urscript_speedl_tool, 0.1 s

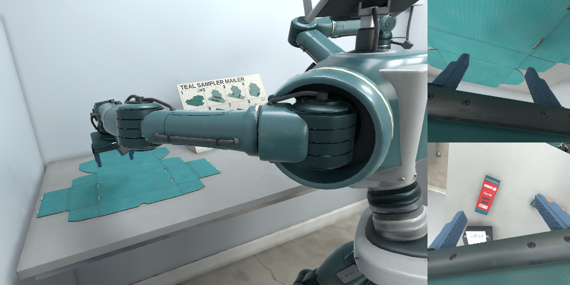R 596 184 1087, 0 100 0, -56 0 -83, 110. L -344 337 869, -20 85 48, -91 2 -42, 90. Base. Camera 421, -2 33 94, 100 7 0

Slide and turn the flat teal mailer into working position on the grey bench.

speedl(in_tool([0.000, 0.000, 0.000, 0.00, 0.00, 0.00]), a=5) # right
rq_move(0) # right
speedl(in_tool([0.051, 0.049, 0.087, 0.03, -0.09, 0.10]), a=5) # left
rq_move(46) # left
set_base([0.000, 0.000, 0.00])
